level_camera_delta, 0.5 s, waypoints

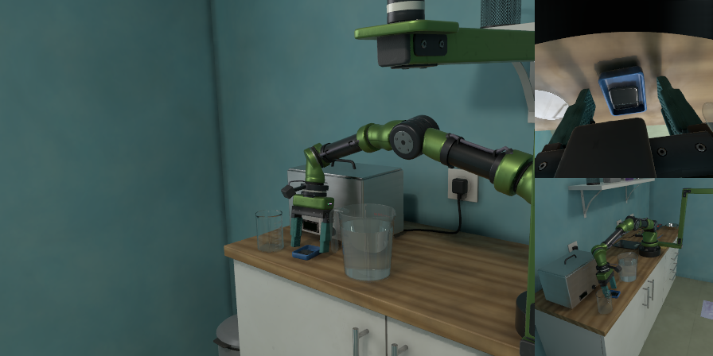R 84 403 1198, -13 98 -15, 77 0 -64, 76. Camera 427, -1 19 98, 100 5 0

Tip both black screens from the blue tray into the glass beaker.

R500507500500500500467
